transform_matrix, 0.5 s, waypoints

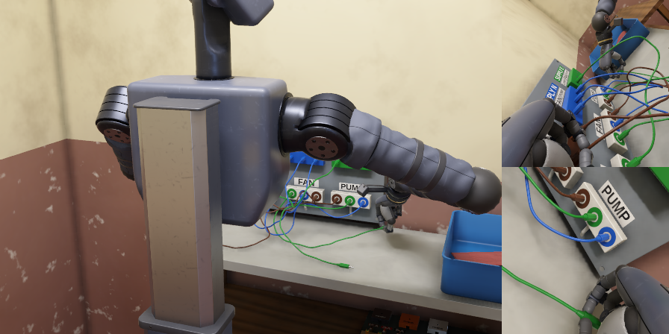R 535 -296 47, 7 -6 -100, 90 44 3, 0, tips 18 36 105, 19 56 107, 6 45 62, -10 43 56, -22 42 51. L 616 110 208, 23 -35 -91, 6 94 -34, 0, tips 19 -39 106, 19 -52 109, 6 -45 62, -10 -42 56, -22 -42 51. Base. Camera -971 -456 673, 90 34 -28, 35 -94 -2
right matrix: -0.436 0.897 0.067 0.535 0.896 0.440 -0.062 -0.296 -0.086 0.033 -0.996 0.047; gripper: 0.000; thumb: 0.018 0.036 0.105; index: 0.019 0.056 0.107; middle: 0.006 0.045 0.062; ring: -0.010 0.043 0.056; little: -0.022 0.042 0.051
left matrix: -0.971 0.058 0.232 0.616 -0.027 0.938 -0.347 0.110 -0.237 -0.343 -0.909 0.208; gripper: 0.000; thumb: 0.019 -0.039 0.106; index: 0.019 -0.052 0.109; middle: 0.006 -0.045 0.062; ring: -0.010 -0.042 0.056; little: -0.022 -0.042 0.051
base: 0.000 0.000 0.000

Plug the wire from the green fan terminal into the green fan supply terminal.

right matrix: -0.498 0.863 0.086 0.533 0.863 0.503 -0.044 -0.292 -0.082 0.053 -0.995 0.066; gripper: 0.001; thumb: 0.021 0.055 0.095; index: 0.024 0.035 0.089; middle: 0.006 0.045 0.063; little: -0.021 0.041 0.051
left matrix: -0.970 0.054 0.239 0.615 -0.033 0.938 -0.346 0.110 -0.243 -0.343 -0.908 0.207; thumb: 0.018 -0.034 0.107; index: 0.018 -0.060 0.108; middle: 0.006 -0.044 0.073; ring: -0.010 -0.041 0.062; little: -0.021 -0.039 0.057
